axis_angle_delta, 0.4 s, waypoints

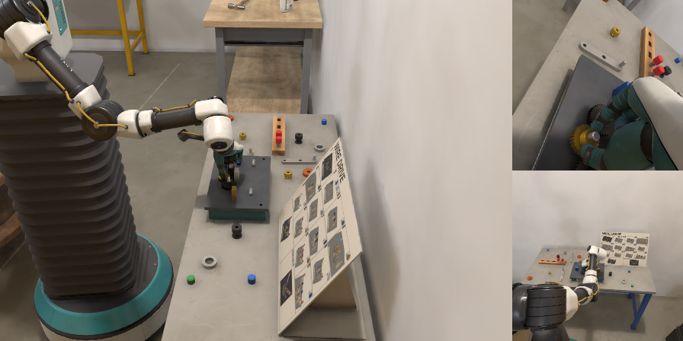R 521 -269 882, 0 0 -100, 26 96 0, 8, tips 16 31 124, 16 61 125, 7 45 63, -11 43 56, -22 42 51. Base. Camera 507 -1444 1696, 8 82 -57, 100 -9 0

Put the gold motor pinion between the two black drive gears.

position: 0.0 0.0 -0.1; gripper: 1.9; thumb: 0.0 -0.7 0.0; index: 0.0 0.8 0.0; middle: 0.0 0.1 0.4; ring: 0.0 -0.1 0.2; little: 0.0 0.0 0.3
base: 0.0 0.0 0.0
